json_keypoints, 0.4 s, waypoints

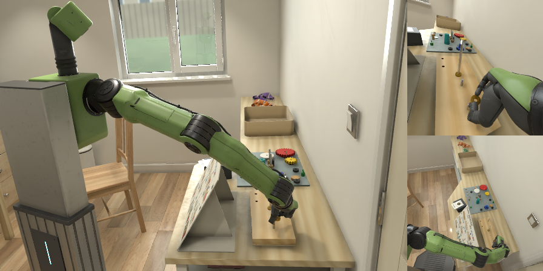R 245 -650 66, 10 31 -95, 96 -29 1, 9, tips 17 30 107, 18 62 109, 6 45 63, -10 43 56. Base. Camera -762 -937 737, 83 45 -32, 46 -89 -6
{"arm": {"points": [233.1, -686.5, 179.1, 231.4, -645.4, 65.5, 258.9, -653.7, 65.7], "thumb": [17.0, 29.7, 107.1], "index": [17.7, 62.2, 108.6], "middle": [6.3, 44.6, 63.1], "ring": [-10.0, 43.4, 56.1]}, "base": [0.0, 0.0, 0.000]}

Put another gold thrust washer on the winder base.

{"arm": {"points": [232.3, -678.9, 176.4, 231.8, -638.0, 63.2, 251.2, -642.9, 63.1], "thumb": [16.8, 38.6, 102.1], "index": [19.4, 51.1, 102.6], "middle": [6.3, 44.6, 63.9], "ring": [-10.0, 43.0, 56.4]}}
